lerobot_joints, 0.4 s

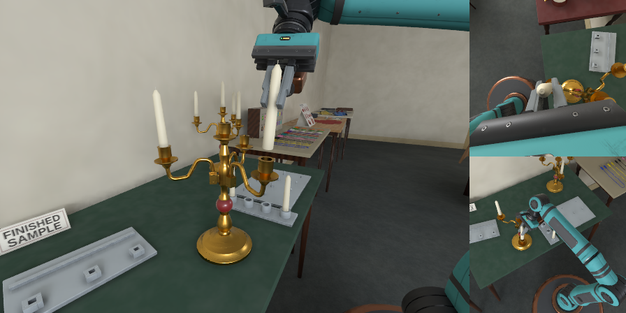R joints -34 -19 101 29 91 96, 342 315 401, -18 45 -87, 87 48 7, 17. Base. Camera 67 605 411, 77 -58 -28, -60 -80 1
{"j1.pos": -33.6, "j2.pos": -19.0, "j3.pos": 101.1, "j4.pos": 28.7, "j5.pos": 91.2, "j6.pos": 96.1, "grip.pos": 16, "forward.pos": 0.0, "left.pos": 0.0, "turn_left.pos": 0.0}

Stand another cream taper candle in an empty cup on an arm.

{"j1.pos": -33.4, "j2.pos": -19.3, "j3.pos": 104.1, "j4.pos": 28.6, "j5.pos": 88.9, "j6.pos": 95.8, "grip.pos": 10, "forward.pos": 0.0, "left.pos": -0.1, "turn_left.pos": 0.0}
